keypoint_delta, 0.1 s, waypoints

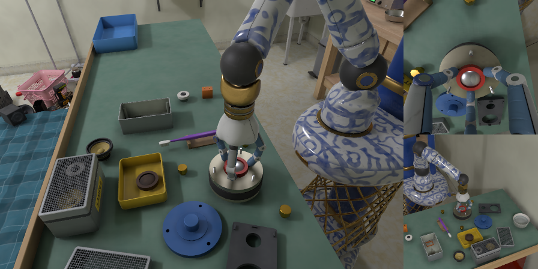R 61 464 431, 0 100 -2, 67 -1 -74, 53, tips 0 -35 146, 30 18 146, -30 17 147. Base. Camera 1413, -3 65 76, 100 4 0

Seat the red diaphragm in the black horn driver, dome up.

R499493499498500503503499496t500500500i500500500m499501500 B499500500
